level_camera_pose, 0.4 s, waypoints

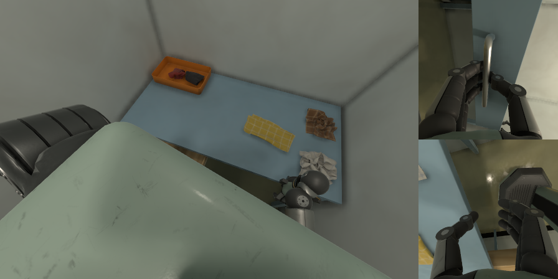R 335 730 107, -1 100 4, -48 3 -88, 36, tips 0 -28 145, 23 26 146, 0 26 146, -23 26 146. L -343 864 142, 35 17 92, 7 -99 15, 0, tips 0 3 143, 23 -5 145, 0 -9 147, -23 -4 146. Base. Head 31 63. Camera 1576, 0 89 45, 100 0 0
R584682277499600504452503412036t500500500i500500500m500500500r500500500 L414716286535517592507401515000t500500500i500500500m500500500r500500500 B500500500 E500500

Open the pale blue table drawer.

R584682277499600504452503412037 L413716282535518592507402516000t500483490i500507497m500512495r500508495
